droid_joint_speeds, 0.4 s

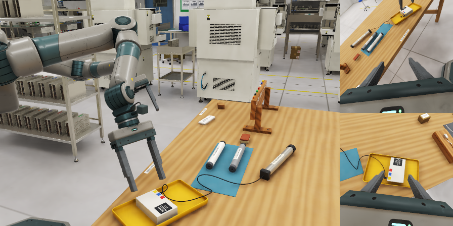R joints 102 0 115 127 124 43 -57, 361 -660 81, 4 -50 -86, -100 -7 -1, 86. L joints 67 7 -72 89 -102 59 -37, 590 -239 119, 1 -72 -69, -94 23 -26, 90. Torso joints 671. Camera 5 -1340 569, 51 79 -34, 84 -55 -2

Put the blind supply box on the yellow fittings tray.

[0.15, -0.08, -0.05, 0.08, -0.16, -0.04, 0.05, 0.33, 0.00, 0.00, 0.00, -0.01, 0.00, 0.00, 0.00, 0.30, 0.000]
